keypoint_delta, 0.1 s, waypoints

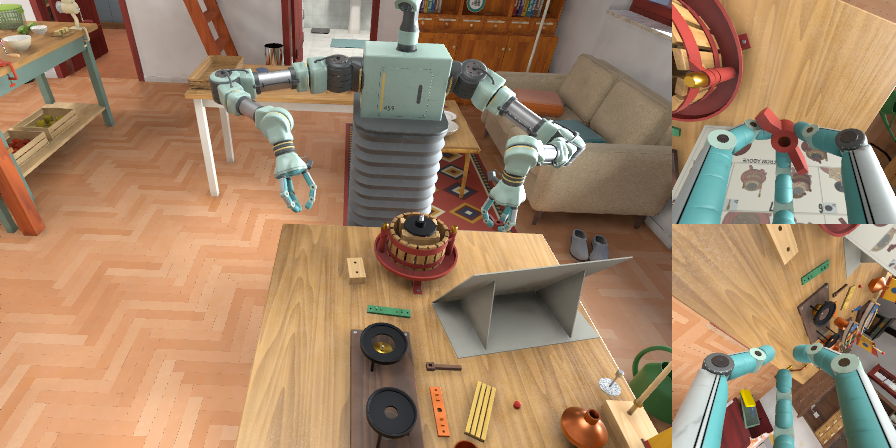R -80 681 963, 30 77 -57, 36 -64 -68, 24, tips 0 -20 146, 17 10 146, -17 10 147. L 503 746 986, 1 100 0, 71 -1 71, 21, tips 0 20 145, 16 -10 145, -14 -9 145. Base. Camera 940, 2 61 79, 100 -3 0

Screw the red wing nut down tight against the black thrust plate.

R500500500501497497499503503t500500500i499500500m500500500 L429475510495500484504500516t500473484i471520477m530518476 B500500500
